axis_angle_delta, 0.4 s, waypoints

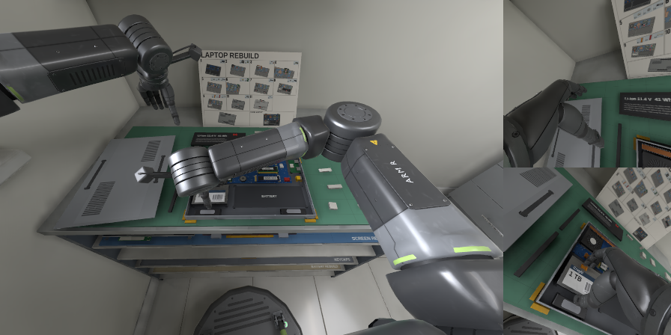R 427 37 34, -7 1 -100, 98 -17 -7, 65, tips 15 6 124, 24 87 125, 6 87 125, -10 43 56, -22 42 50. L 657 134 173, 0 0 -100, -91 -42 0, 96, tips 15 12 123, 21 -106 124, 4 -106 125, -13 -107 122, -28 -104 102. Base. Head -11 41. Camera 135 -16 458, 65 -15 -75, -20 -98 2

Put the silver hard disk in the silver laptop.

right position: -0.1 0.1 0.9; rotation: 0.73 -0.10 -0.67 0.7; gripper: 7.2; thumb: 0.0 -0.4 0.0; index: 0.0 0.4 0.0; middle: 0.0 0.3 0.0; ring: 0.0 0.0 0.0; little: 0.1 -0.2 0.2
left position: 0.0 0.0 0.0; rotation: -0.59 -0.21 -0.78 0.4
base: 0.0 0.0 0.0
head: -0.2 -0.5
